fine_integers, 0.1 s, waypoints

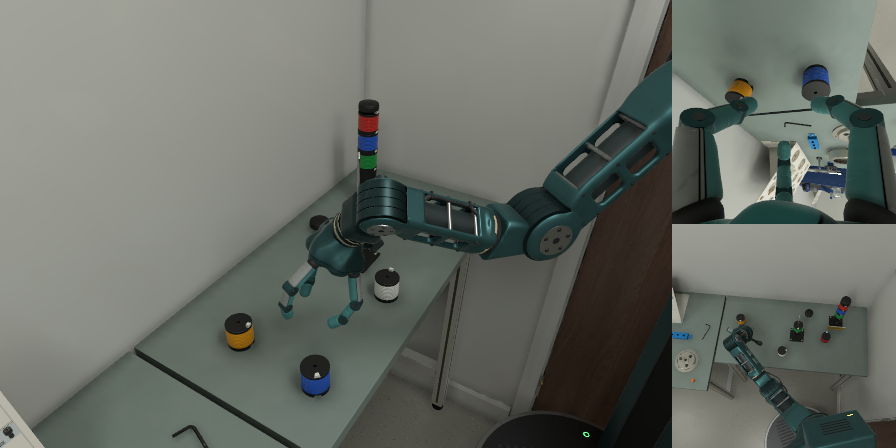R 638 153 136, 37 19 -91, -31 95 7, 71, tips 0 -44 152, 38 22 152, -38 22 152. Camera 515 754 718, 11 -82 -56, -99 -13 -1
63837,15273,13588,-4131,26906,1938,7146,0,-4391,15184,3827,2209,15201,-3810,2200,15220

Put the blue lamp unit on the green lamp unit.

62454,19439,9909,-3059,26881,1185,7097,0,-4342,15180,3855,2206,15203,-3788,2168,15214
